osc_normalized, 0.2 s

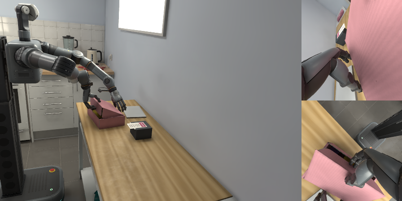R 474 -143 935, 77 11 -62, -62 -9 -78, 40, tips 17 18 123, 26 74 125, 6 75 125, -15 75 121. L 649 -79 868, 28 9 -96, -22 97 2, 87, tips 17 5 124, 28 -98 125, 6 -98 125, -17 -98 121. Base. Camera 254 -1598 1478, 38 87 -32, 92 -37 9

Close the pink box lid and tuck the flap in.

[-0.010, -0.004, -0.011, 0.000, 0.000, 0.000, 0.19, 0.000, 0.000, 0.000, 0.000, 0.000, 0.000, 0.000, 0.000, 0.000, 0.000, 0.000, 0.000, 0.000, 0.000, 0.000, 0.000, 0.000, 0.000, -0.81, 0.000, 0.000, 0.000, 0.000, 0.000, 0.000, 0.000, 0.000, 0.000, 0.000, 0.000, 0.000, 0.000, 0.000, 0.000]
